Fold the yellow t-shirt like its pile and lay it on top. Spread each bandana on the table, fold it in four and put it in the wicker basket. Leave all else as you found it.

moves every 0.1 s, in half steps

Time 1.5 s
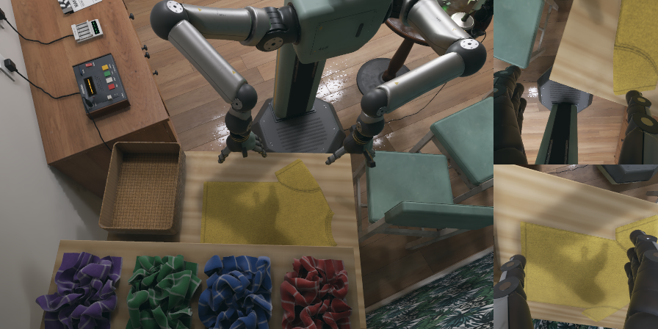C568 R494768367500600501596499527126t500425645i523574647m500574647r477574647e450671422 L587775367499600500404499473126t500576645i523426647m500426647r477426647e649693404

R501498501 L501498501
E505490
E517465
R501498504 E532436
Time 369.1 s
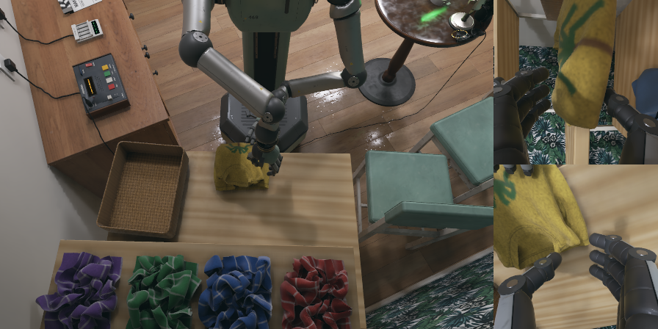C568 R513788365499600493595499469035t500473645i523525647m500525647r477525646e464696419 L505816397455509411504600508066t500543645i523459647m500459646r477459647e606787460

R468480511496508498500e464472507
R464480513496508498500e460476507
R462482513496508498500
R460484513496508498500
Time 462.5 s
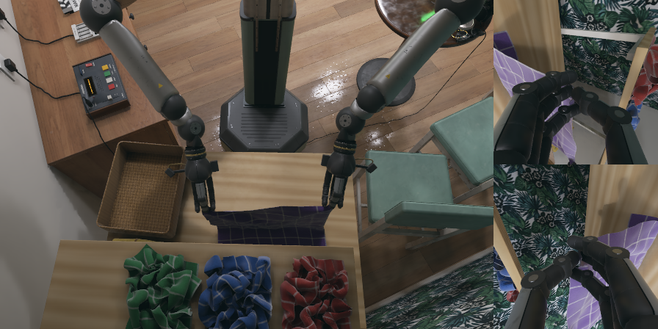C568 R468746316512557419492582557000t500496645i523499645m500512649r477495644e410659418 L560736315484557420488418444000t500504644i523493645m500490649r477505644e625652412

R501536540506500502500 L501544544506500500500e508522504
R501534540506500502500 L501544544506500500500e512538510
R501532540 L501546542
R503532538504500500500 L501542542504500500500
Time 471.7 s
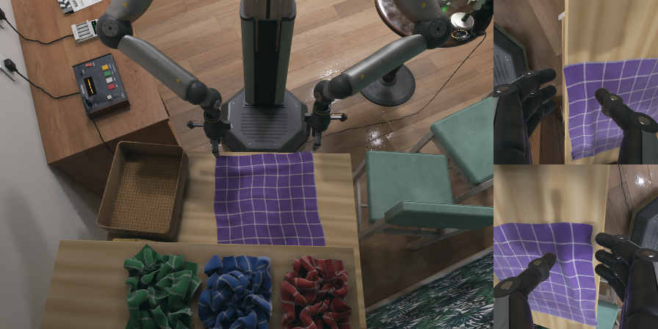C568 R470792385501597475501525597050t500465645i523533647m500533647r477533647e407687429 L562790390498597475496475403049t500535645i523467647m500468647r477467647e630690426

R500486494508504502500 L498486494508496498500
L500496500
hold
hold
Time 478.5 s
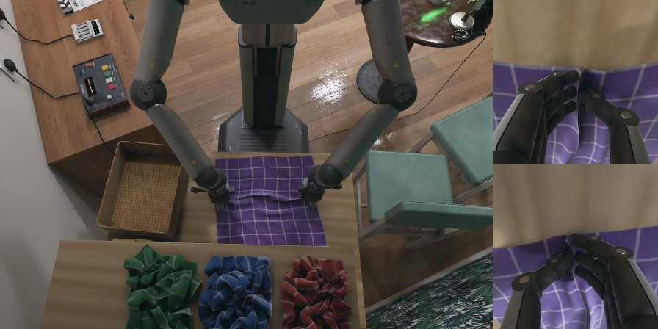C568 R473814341500600502499498600000t500487645i523505647m500505647r477504647e433696383 L556812341500600501500501400000t500512645i523495647m500495647r477496647e602699381

Ri500495500r500496500 Lt500499500i500505500m500502499
Rt500504498i500498499m500496498r500498499 Lt500494498i500502499m500505498r500503499
Rt500509496i500495498m500493497r500496498 Lt500489496i500504498m500508497r500504498
Rt500514494i500494497m500491496r500494497 Lt500486494i500505497m500510496r500506497
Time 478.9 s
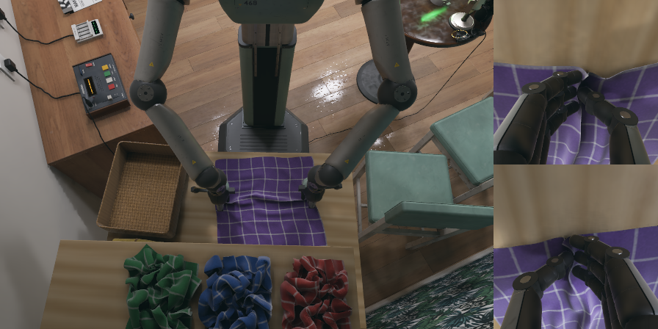C568 R473814341500600502499498600000t500488645i523501646m500505648r477500646e433696383 L556812340500600501500501400000t500512646i523499646m500494648r477500646e602699381

hold
Lr500504498
Li500502499
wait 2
R500498504 L502500504
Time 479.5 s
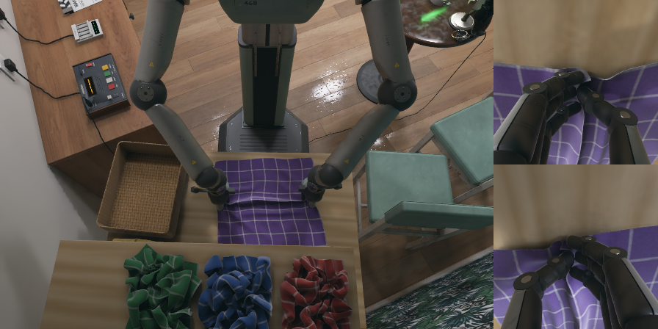C568 R473814341500600502499498600000t500489645i523498645m500505648r477497645e433696383 L556812340500600502500502400000t500511646i523501645m500494648r477502645e602699381

R500496502 L502496504
R500490502m500490496 L502490504
R500486502 L500482502
R498484502 L500478502
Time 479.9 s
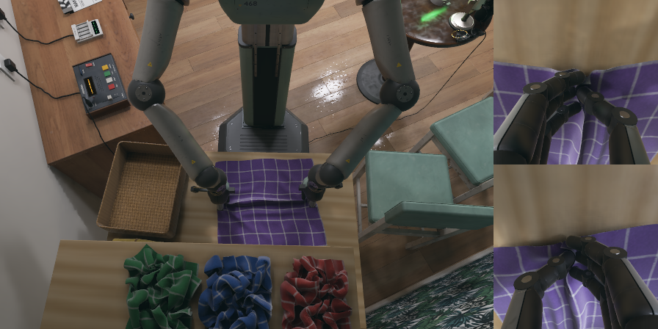C568 R473812341500600502499498600000t500489645i523498645m500506648r477497645e432696383 L556810341500600502500502400000t500511646i523502645m500494648r477503645e603698381

R498482502498502500500 L500478502498500500500
R500480502 L500476502
R500478502 L500472502
R500476500 L500470502
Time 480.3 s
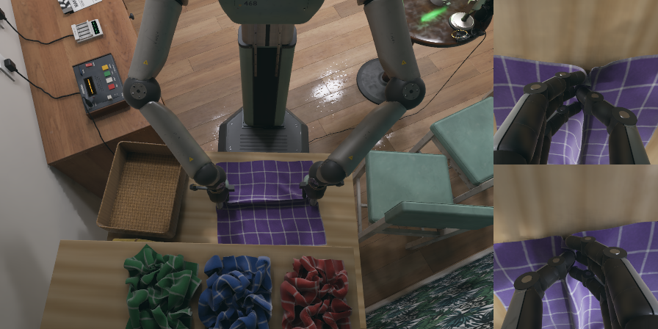C568 R473808341500600501500499600000t500489645i523497645m500506648r477497645e429694383 L556805341500600501500501400000t500510645i523502644m500494648r477503645e606696380

R500474500 L502470504498502500500
R500470502498500500500 L500466502
R500468504 L498462500498502500500
R498468504498502500500 L500458498496504500500
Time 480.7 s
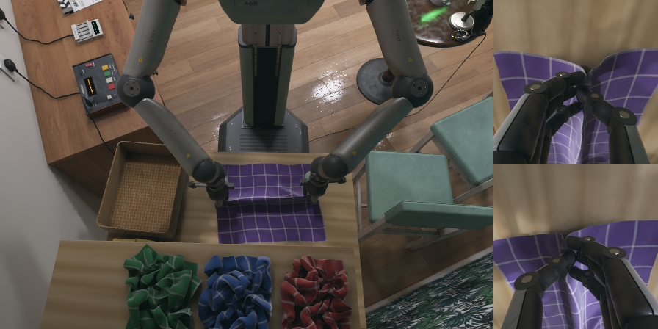C568 R473801341500600500500500600000t500490645i523497644m500506648r477496645e426691383 L556797340500600499499499400000t500510645i523502644m500493648r477503645e609693380

R498466502498504500500 L498456496496504500500
R500464502498504500500 L498454490496504500500
R500462504496504500500 L498454486496504500500
R496462504496504500500 L496456486496506500500
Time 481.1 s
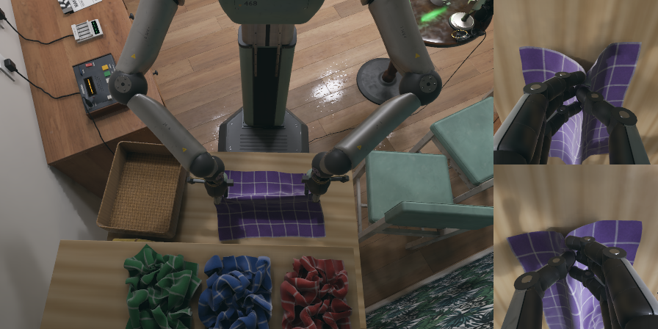C568 R473794341500600497503503600000t500490645i523497644m500506648r477496645e422688383 L556787338500600495495495400000t500510645i523502644m500493648r477503645e612688379

R496460504496504500500 L494456484496506500500
R498462502496504500500 L494462486496506500500
R498464502498504500500 L494466484496506500500
R496464502498504500500 L494468484496510502500
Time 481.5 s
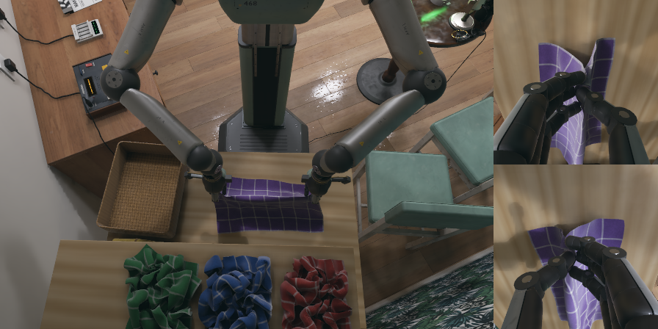C568 R472787341500600495506505600000t500490645i523497644m500506648r477496644e418684384 L554780334499600493491493401000t500510645i523502644m500493648r477503645e613684377

R496466504496504500500 L494468484494514502500
R498468506494506500500 L494470482494514502500
R496468506494508500500 L490472480494514502500
R494470508494510502500 L488472480494514502500
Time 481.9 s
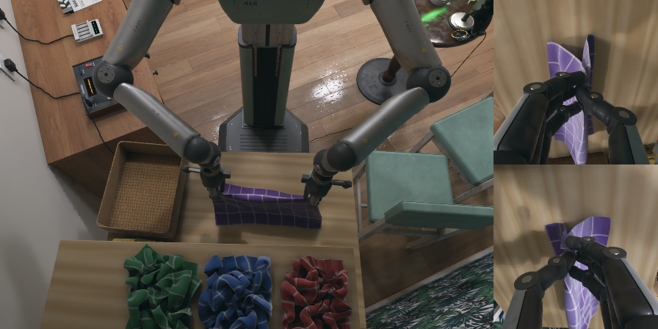C568 R471779341499600491512509599000t500490645i523497644m500506648r477496644e414681385 L552773329496599488479488403000t500510645i523502644m500493649r477503645e613681376

R496470510494510502500e490480498 L488472480494514502500
R494470514494510502500e490474496 L488474478492514502500
R494470516494510502500e488474498 L485476476492516502500
R494470518494510502500e490476498 L483478476494516502500
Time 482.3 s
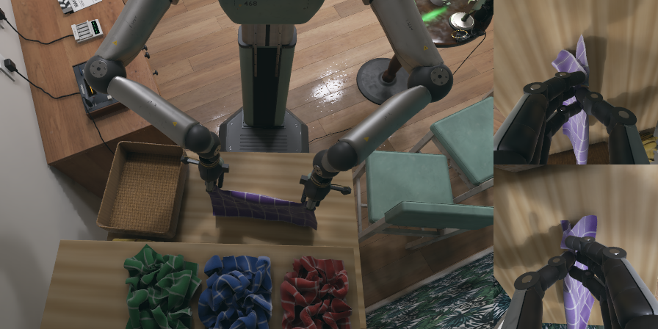C568 R470772344497599486519514597000t500490645i523497644m500506648r477496644e411677385 L549767324493598484469482407000t500509645i523502644m500493649r477503645e613678375

R494472518494510502500e490474498 L483480476494514502500
R494476518494510500500e492474498 L483482474492514502500
R494476516492512500500e494476498 L483486474492514502500
R492480516492512502500e496482498 L483490476494514502500
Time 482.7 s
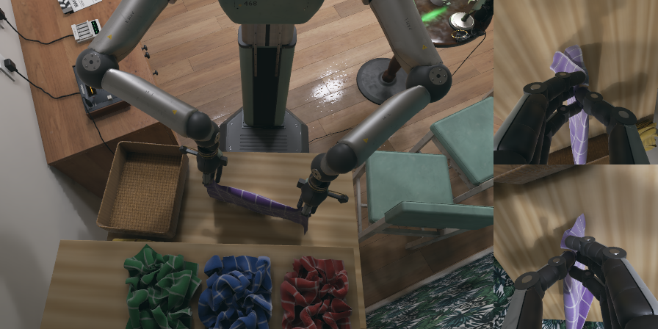C568 R469767347494598481527520594000t500490645i523497644m500506648r477496644e408671385 L545764318490597480459477412000t500509645i523502644m500493649r477503645e611676373

R492484514494510502500e498486498 L483492476494514502500
R494488508494510502500e502482494 L483494474494514502500
R496492506494510502500e504488494 L481494474494516502500
R496494504494510502500e508486492 L481494472496516504500
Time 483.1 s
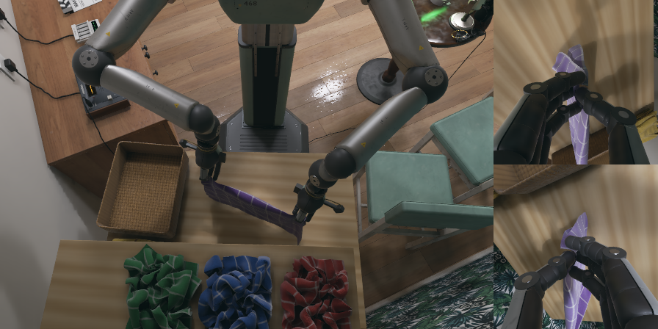C568 R467765348491597477534525591000t500490645i523497644m500506648r477496644e408667384 L541763311486596478449473418000t500509645i523502644m500492649r477503645e608675372

R494496504496512502500 L481496472496514504500
R494496500494512502500e510490492 L477496473496514504500
R494496502494512502500e512486490 L477496475496516502500
R496496502496512502500 L477496473494514502500
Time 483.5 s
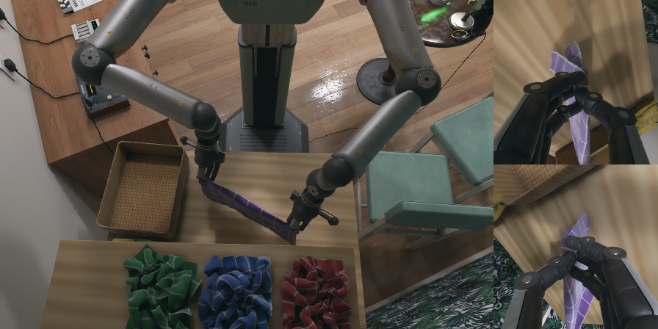C568 R466764348487596474542529586000t500490645i523497644m500506648r477496644e410664383 L536763305481595477441470425000t500509645i523502644m500492649r477503645e603674370

R496496502496510502500e514488490 L477496473494514504500
R494498502496510504500 L475496475496514504500
R496496502494510504500e512486488 L477496477496512502500
R496498502496508502500e512484490 L479496476496512502500
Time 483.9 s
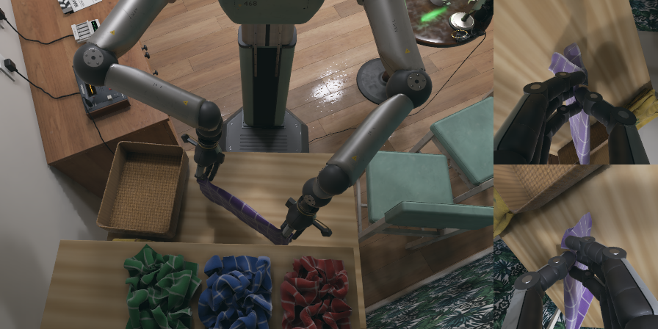C568 R464764348483594472547533582000t500490645i523497644m500507648r477496644e412662381 L530762298476594476434466432000t500509645i523502644m500492649r477503645e597674368

R496496500496508502500 L482498478496510502500
R496498500496508502500e512486490 L482498482498510502500
R496498502496506502500 L484496482498508502500
R498498502498506502500 L486496484496508502500
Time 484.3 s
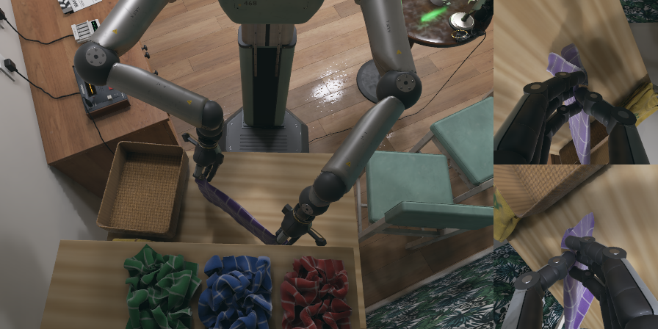C568 R463764348480593470551536578000t500490645i523497644m500507648r477496644e415659379 L526762294473593477430464438000t500508645i523502644m500492649r477503645e591673367

R498498502498506502500 L486498488496508502500
R498498500498504500500 L490498488498506502500
R498498502498504500500 L492498490498504502500
R498498502 L492498494498504500500
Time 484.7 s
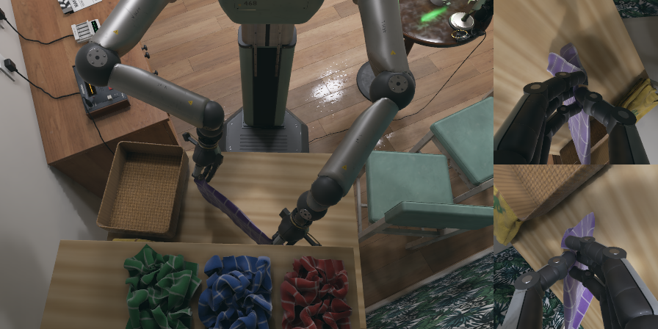C568 R463764347479593470554537576000t500490645i523497644m500507648r477496644e415659379 L523762291471593476428463442000t500508645i523502644m500492649r477503645e587673366

R500498502498502502500 L494498496
hold
hold
hold
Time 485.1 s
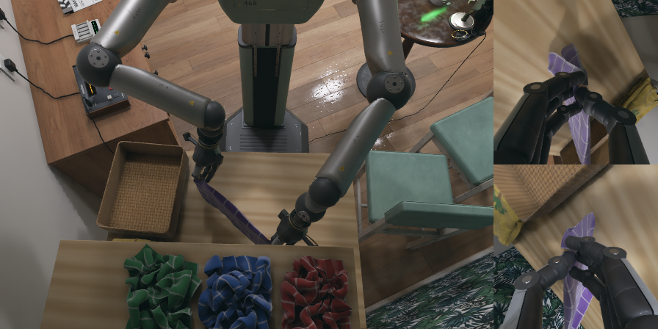C568 R463764347478593469554538575000t500490645i523497644m500507648r477496644e416659378 L523762290471593477427463442000t500508645i523502644m500492649r477503645e585673366

L502498504500500502500
hold
hold
hold
hold
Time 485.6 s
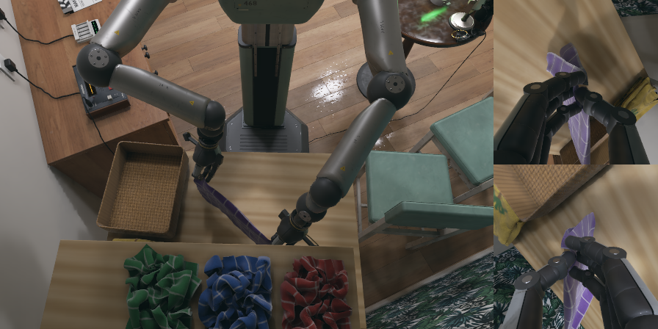C568 R463764347478593469554538575000t500490645i523497644m500507648r477496644e416659378 L523762290470593477428462442000t500508645i523502644m500492649r477503645e585673366

hold
L502496506
hold
hold
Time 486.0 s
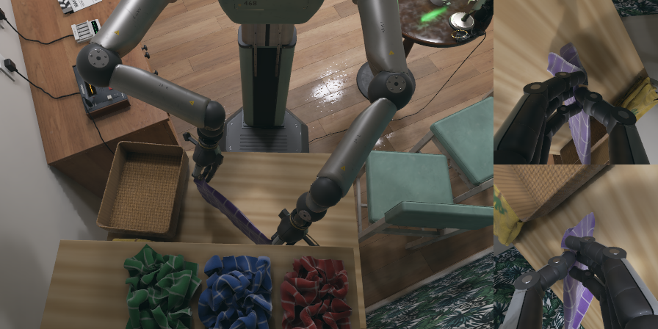C568 R463764347478593469554538575000t500490645i523497644m500507648r477496644e416659378 L523762290470593477428462442000t500508645i523502644m500492649r477503645e586673366

hold
hold
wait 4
R502504502 L502504504
R504510502 L504510504
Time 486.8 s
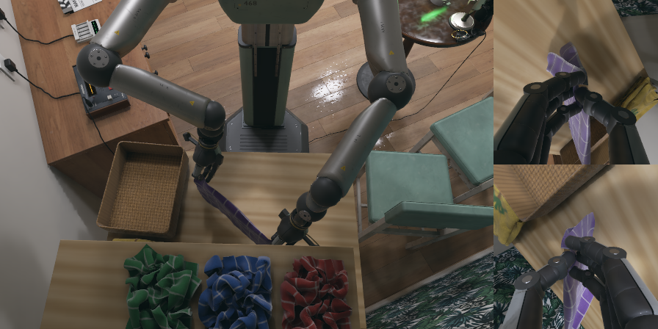C568 R463764347478593469554538575000t500490645i523497644m500507648r477496644e416660378 L523762290470593477428462442000t500508645i523502644m500492649r477503645e585673366

R506516504498500500500 L506516506498500502500
R510518508 L510520508
R512522510496500502500e524512489 L514522510498500502500
R514524510 L516522512498500504500
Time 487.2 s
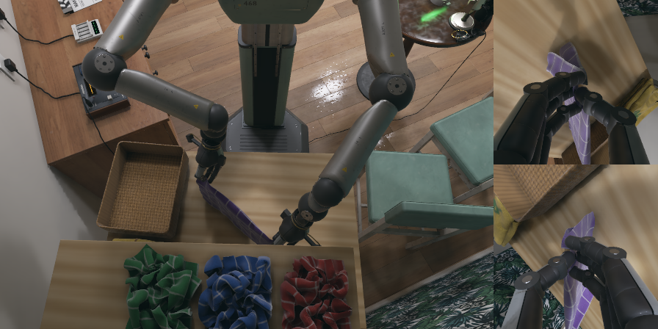C568 R464769348477592468553539575000t500490645i523497644m500507648r477496644e419662377 L525767291469592476428461443000t500508644i523502644m500492649r477503645e588676367

R520522514496500502500 L520524516496500504500
R524520519 L524522519
R531520525496500502500 L531518525498500504500
R535518529496500504500e552516481 L533518533498500504500
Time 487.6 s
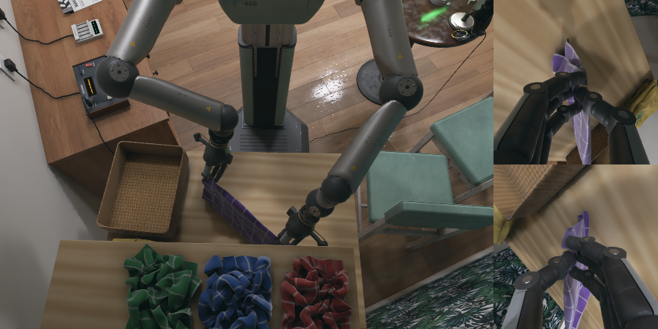C568 R470774352476591466553542574000t500490645i523497644m500507648r477496644e426667374 L530772295467591474429458443000t500508644i523502644m500492649r477503645e596679370

R533518531e562506481 L535518533498500504500
R533520531498502502500e556506483 L533520531
R529522529498502502500 L529522531498500502500
R525524529e550514491 L527524529
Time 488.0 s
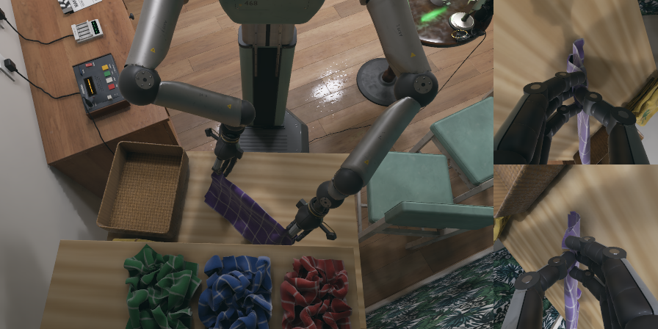C568 R477779358474590464552544573000t500490645i523497644m500507648r477496644e438670371 L537777301465590473430456444000t500508644i523502644m500492649r477503645e607682374

R523526527498500500500e550508491 L525526529
R525528527e548518497 L523526529498502502500
R525530529 L525528527
R523528527498500502500 L525530527500500502500
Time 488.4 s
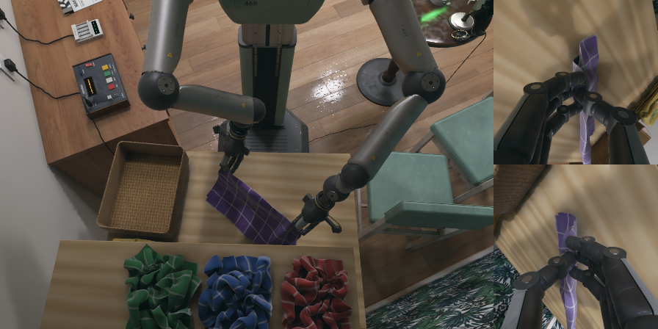C568 R483785364474589464552545572000t500490645i523497644m500507648r477496644e448674370 L543784307464589472430455445000t500508644i523502644m500492649r477503645e613685378

R521528528 L523528527
R521530528 L523530529498500502500
R523530527498500500500 L521528530
R523530527 L523528529
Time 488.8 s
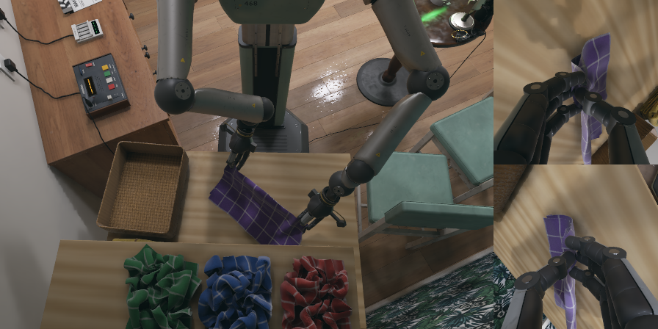C568 R488792369473589462552546572000t500490645i523497644m500507648r477496644e456681371 L548791313463588471431453445000t500508644i523502644m500492649r477503645e618689383

R523530527498500500500 L523528527498500502500
R523528525 L525528527
R523528527498500502500 L523528527498500502500
R523528527 L523528527
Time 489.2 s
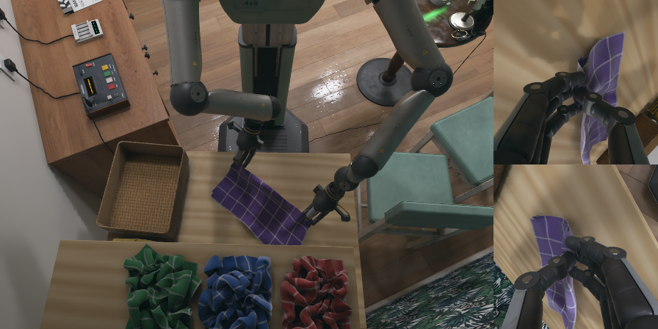C568 R493799375472588462552548571000t500490645i523497644m500507648r477496644e464689375 L553797318462588470431452446000t500508644i523502644m500492649r477504645e623691387

R523528527498500502500 L523528527498500502500
R523528527496500500500 L523528529
R523528527496498500500 L523526529498500502500
R521526526 L521524526
